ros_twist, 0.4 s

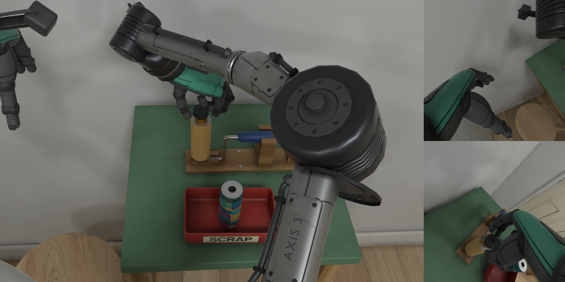R 596 -263 158, 0 0 -100, 17 -98 0, 37, tips 15 21 124, 24 72 126, 6 73 125, -10 41 65, -21 39 59. L 522 7 295, 0 0 -100, -100 0 0, 96, tips 15 12 123, 21 -106 124, 4 -106 125, -13 -107 122, -28 -104 102. Base. Camera 47 -195 708, 65 -11 -75, -13 -99 3

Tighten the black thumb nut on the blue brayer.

right_twist: {linear: {x: 0.007, y: 0.002, z: 0.000}, angular: {x: -0.01, y: -0.01, z: 0.14}}
right_gripper: {position: 0.009}
right_thumb: {thumb_x: 0.001, thumb_y: 0.020, thumb_z: -0.003}
right_index: {index_x: 0.000, index_y: -0.014, index_z: 0.000}
right_middle: {middle_x: 0.000, middle_y: -0.015, middle_z: 0.000}
right_ring: {ring_x: 0.000, ring_y: 0.000, ring_z: 0.000}
right_little: {little_x: 0.000, little_y: 0.000, little_z: 0.000}
left_twist: {linear: {x: 0.000, y: 0.000, z: 0.000}, angular: {x: 0.00, y: 0.00, z: 0.00}}
left_gripper: {position: 0.096}
left_thumb: {thumb_x: 0.000, thumb_y: 0.000, thumb_z: 0.000}
left_index: {index_x: 0.000, index_y: 0.000, index_z: 0.000}
left_middle: {middle_x: 0.000, middle_y: 0.000, middle_z: 0.000}
left_ring: {ring_x: 0.000, ring_y: 0.000, ring_z: 0.000}
left_little: {little_x: 0.000, little_y: 0.000, little_z: 0.000}
cmd_vel: {linear: {x: 0.000, y: 0.000}, angular: {z: 0.000}}
